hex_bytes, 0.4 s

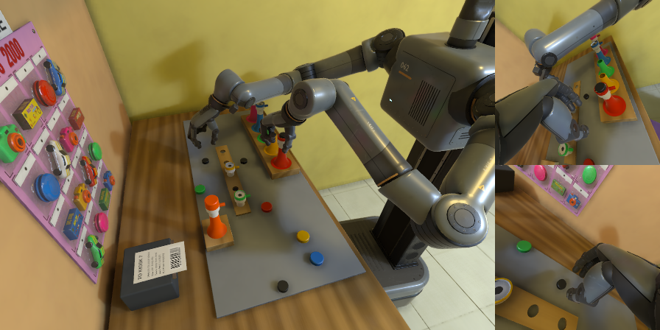R -165 532 747, 1 100 -1, -98 1 -20, 33, tips 17 22 124, 26 71 125, 6 72 125, -13 40 66. L 74 453 617, -1 100 1, 66 1 -76, 40, tips 16 -19 123, 26 -75 125, 6 -75 124, -13 -40 66. Base. Camera 626, -2 65 76, 100 3 0

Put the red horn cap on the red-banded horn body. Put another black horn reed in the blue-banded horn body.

83D85D8B37F57F585EA688008008008008008008008008008008008004DD9EEAAC7ED8049C0929800800800800800800800800800800800800800800800
